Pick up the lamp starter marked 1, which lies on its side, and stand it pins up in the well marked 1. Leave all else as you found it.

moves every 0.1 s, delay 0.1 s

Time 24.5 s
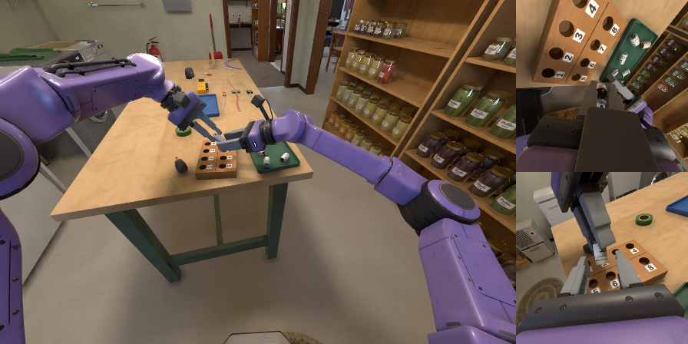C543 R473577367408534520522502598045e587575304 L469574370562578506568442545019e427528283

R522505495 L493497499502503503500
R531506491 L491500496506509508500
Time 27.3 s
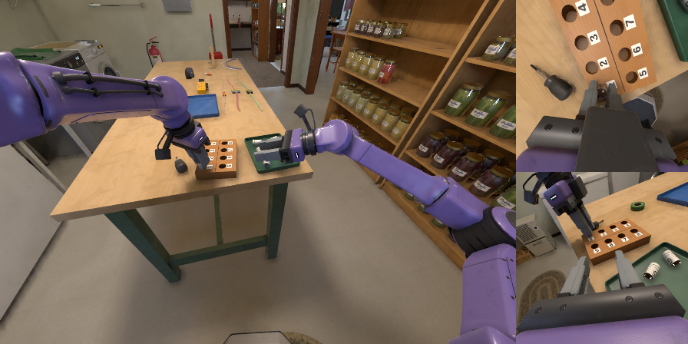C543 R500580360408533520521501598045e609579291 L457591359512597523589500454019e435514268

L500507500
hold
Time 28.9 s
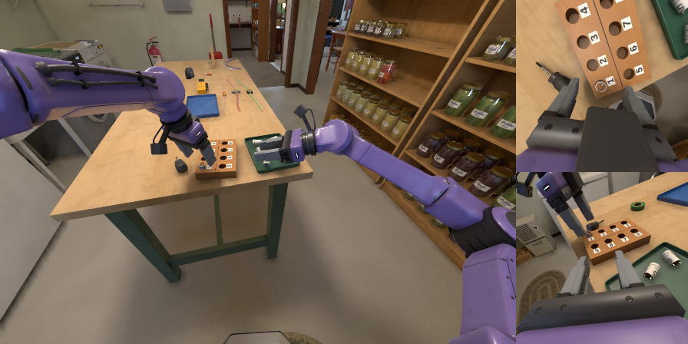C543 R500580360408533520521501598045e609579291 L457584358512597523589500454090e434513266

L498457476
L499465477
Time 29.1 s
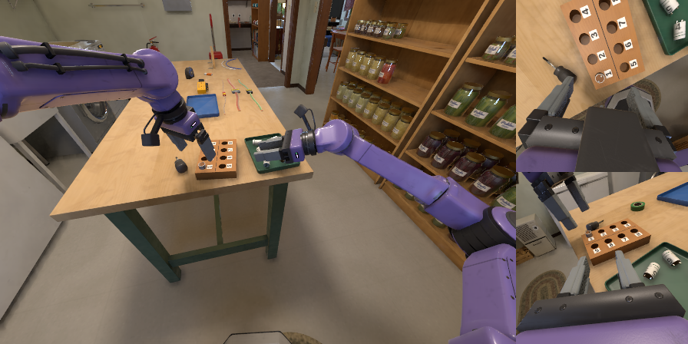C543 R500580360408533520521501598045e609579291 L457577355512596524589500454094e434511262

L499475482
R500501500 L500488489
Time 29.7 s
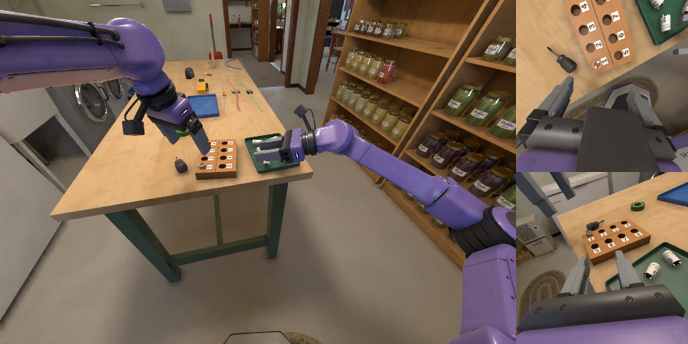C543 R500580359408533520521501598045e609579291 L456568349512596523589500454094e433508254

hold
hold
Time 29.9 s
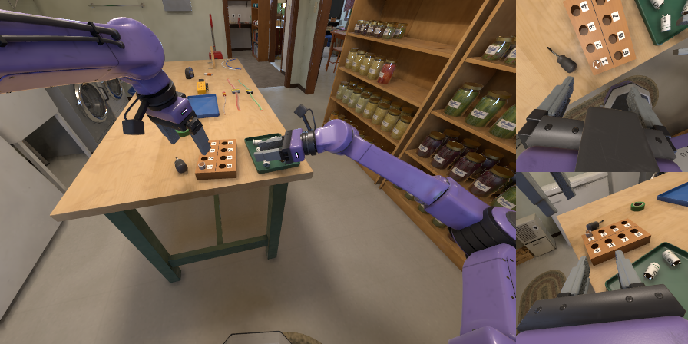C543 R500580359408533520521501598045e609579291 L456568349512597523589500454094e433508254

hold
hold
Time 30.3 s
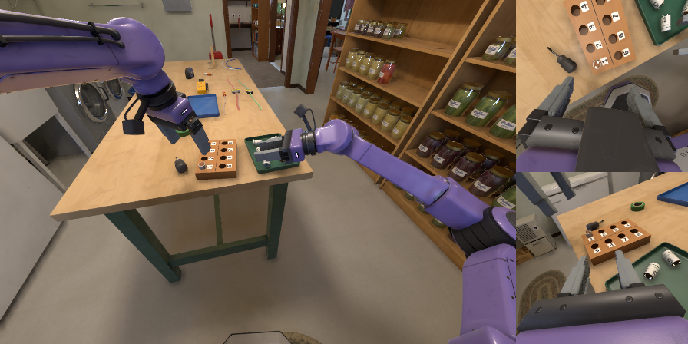C543 R500580360408533520521501598045e609579291 L456568349512597523589500454094e433508254

hold
hold
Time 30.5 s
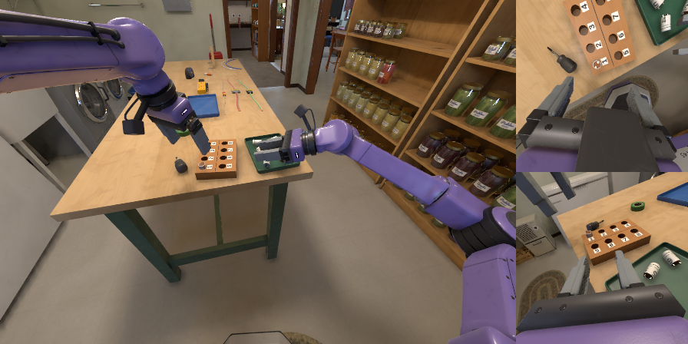C543 R500580360408533520521501598045e609579291 L456568349512597523589500454094e433508254

done
